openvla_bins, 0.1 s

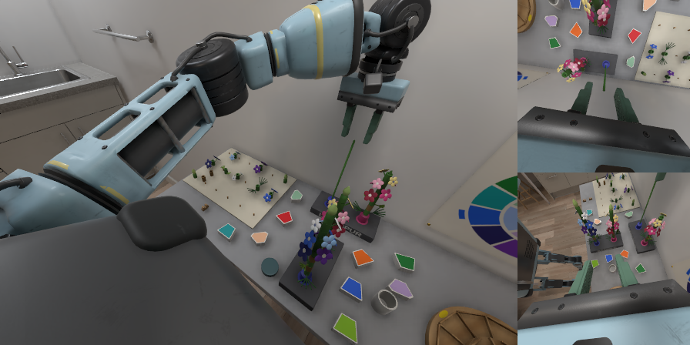R 306 76 204, -54 27 80, 61 -53 59, 42. L 227 -89 454, 3 77 64, -74 -42 53, 40. Base. Head 44 42. Camera 523, 0 -74 -67

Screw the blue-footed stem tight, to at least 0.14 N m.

128 128 128 128 128 128 97 126 132 129 123 119 117 93 128 128 128 128 128
